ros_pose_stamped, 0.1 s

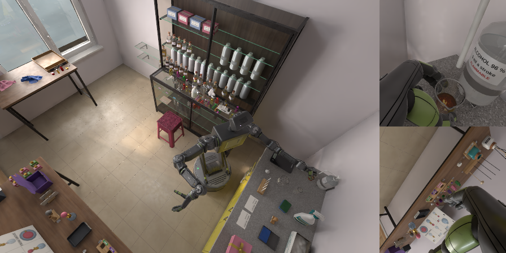R 363 -644 368, -57 -75 -33, 77 -33 -55, 96, tips 15 -12 123, 21 106 124, 4 106 125, -13 107 122, -28 104 102. L 603 625 138, 70 19 -69, 27 -96 1, 44, tips 15 -16 124, 24 -76 125, 6 -75 125, -10 -40 64, -21 -39 58. Base. Camera 617 -698 1688, -50 25 -83, 38 92 4
right_pose: {position: {x: 0.3628, y: -0.6438, z: 0.3684}, orientation: {x: 0.584, y: 0.570, z: -0.571, w: 0.089}}
right_gripper: {position: 0.0960}
right_thumb: {thumb_x: 0.0150, thumb_y: -0.0120, thumb_z: 0.1231}
right_index: {index_x: 0.0211, index_y: 0.1056, index_z: 0.1242}
right_middle: {middle_x: 0.0040, middle_y: 0.1063, middle_z: 0.1253}
right_ring: {ring_x: -0.0125, ring_y: 0.1067, ring_z: 0.1216}
right_little: {little_x: -0.0281, little_y: 0.1044, little_z: 0.1022}
left_pose: {position: {x: 0.6030, y: 0.6250, z: 0.1380}, orientation: {x: -0.910, y: -0.128, z: -0.390, w: 0.050}}
left_gripper: {position: 0.0443}
left_thumb: {thumb_x: 0.0150, thumb_y: -0.0159, thumb_z: 0.1244}
left_index: {index_x: 0.0237, index_y: -0.0756, index_z: 0.1254}
left_middle: {middle_x: 0.0061, middle_y: -0.0748, middle_z: 0.1251}
left_ring: {ring_x: -0.0097, ring_y: -0.0399, ring_z: 0.0640}
left_little: {little_x: -0.0210, little_y: -0.0392, little_z: 0.0580}
base: {forward: 0.0000, left: 0.0000, turn_left: 0.000}

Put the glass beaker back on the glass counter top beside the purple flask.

right_pose: {position: {x: 0.3627, y: -0.6437, z: 0.3684}, orientation: {x: 0.584, y: 0.570, z: -0.571, w: 0.089}}
left_pose: {position: {x: 0.6028, y: 0.6253, z: 0.1389}, orientation: {x: -0.910, y: -0.129, z: -0.390, w: 0.050}}
left_gripper: {position: 0.0293}
left_thumb: {thumb_x: 0.0160, thumb_y: -0.0369, thumb_z: 0.1204}
left_index: {index_x: 0.0227, index_y: -0.0646, index_z: 0.1234}
left_middle: {middle_x: 0.0061, middle_y: -0.0638, middle_z: 0.1221}
left_ring: {ring_x: -0.0097, ring_y: -0.0399, ring_z: 0.0610}
left_little: {little_x: -0.0198, little_y: -0.0391, little_z: 0.0562}
base: {forward: -0.0001, left: -0.0001, turn_left: 0.000}
